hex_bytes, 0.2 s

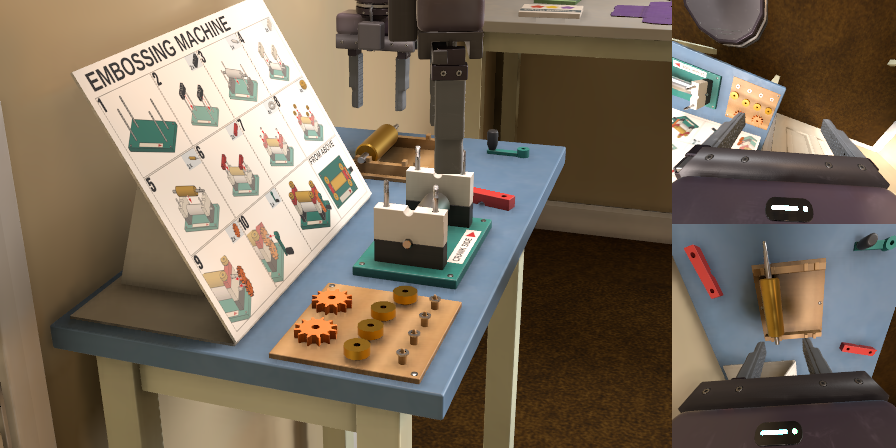R 51 377 1338, -1 100 -4, 94 0 -35, 52. L 82 242 755, 0 100 0, -6 0 -100, 110. Base. Camera 484, -1 39 92, 100 2 0

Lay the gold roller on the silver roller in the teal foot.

97876389B80D86280085D800800800800800800000800800800
